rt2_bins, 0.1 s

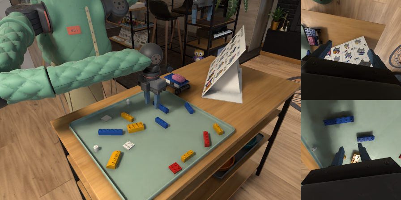R 691 68 86, 0 0 -100, 98 18 0, 43. L 438 600 301, 0 0 -100, 0 100 0, 110. Base. Camera 1260 -322 558, -69 46 -55, 57 82 -3

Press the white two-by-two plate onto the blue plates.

0 136 112 126 128 128 130 156 128 128 128 128 128 128 0 128 128 128
